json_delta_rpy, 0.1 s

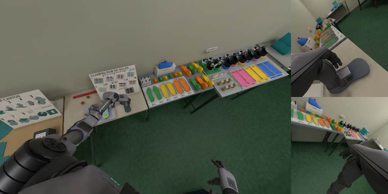R 296 -373 251, 0 0 -100, 100 0 0, 96, tips 15 -12 123, 26 105 124, 5 106 125, -16 106 122, -40 102 103. L 424 397 45, 0 0 -100, -77 64 0, 42, tips 15 -18 124, 23 -75 125, 5 -75 125, -11 -40 66, -27 -38 59. Base. Head 32 64. Camera 213 33 949, 37 23 -90, 53 -85 0

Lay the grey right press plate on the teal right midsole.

{"left": {"position": {"x": 0.1, "y": -0.1, "z": -8.6}, "rotation": {"roll": 0.1, "pitch": -0.2, "yaw": -0.3}, "grip": 0.36, "thumb": {"thumb_x": 0.0, "thumb_y": -2.6, "thumb_z": 0.0}, "index": {"index_x": -0.2, "index_y": 2.5, "index_z": 0.0}, "middle": {"middle_x": 0.0, "middle_y": 2.5, "middle_z": 0.0}}}
